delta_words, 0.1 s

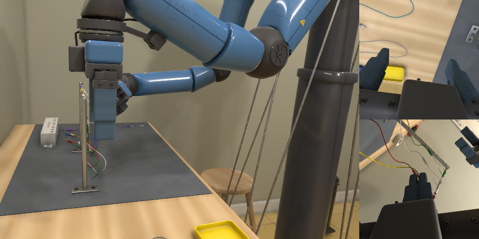R -196 170 755, -16 20 -97, 75 -61 -25, 3. L -115 120 459, 0 100 0, -33 0 94, 94. Base. Camera 319, 1 23 97, 100 -6 0

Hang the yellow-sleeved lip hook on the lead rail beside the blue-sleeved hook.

R left 3 down 3 away 1 tipaway 2 cw 1 tipleft 3 close 3 L right 0 B500500500
